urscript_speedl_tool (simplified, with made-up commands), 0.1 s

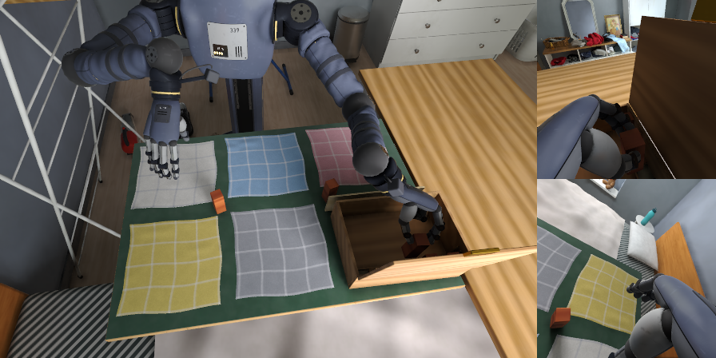R -212 569 472, 0 100 0, -10 0 -100, 96, tips 15 -12 123, 21 106 124, 4 106 125, -13 107 122, -28 104 102. L 346 644 292, 13 82 -56, -99 13 -4, 25, tips 15 -27 124, 23 -68 125, 6 -67 125, -10 -43 55, -22 -42 51. Base. Camera 799, 0 82 58, 100 0 0

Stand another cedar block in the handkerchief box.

right: speedl(in_tool([0.000, 0.000, 0.000, 0.00, 0.00, 0.00]), a=5)
right: rq_move(0)
right: set_thumb([0.000, 0.000, 0.000])
right: set_index([0.000, 0.000, 0.000])
right: set_middle([0.000, 0.000, 0.000])
right: set_ring([0.000, 0.000, 0.000])
right: set_little([0.000, 0.000, 0.000])
left: speedl(in_tool([-0.018, 0.010, 0.114, 0.12, -0.04, -0.11]), a=5)
left: rq_move(228)
left: set_thumb([0.000, 0.000, 0.000])
left: set_index([0.000, 0.000, 0.000])
left: set_middle([0.000, 0.000, 0.000])
left: set_ring([0.000, 0.000, 0.000])
left: set_little([0.000, 0.000, 0.000])
set_base([0.000, 0.000, 0.00])
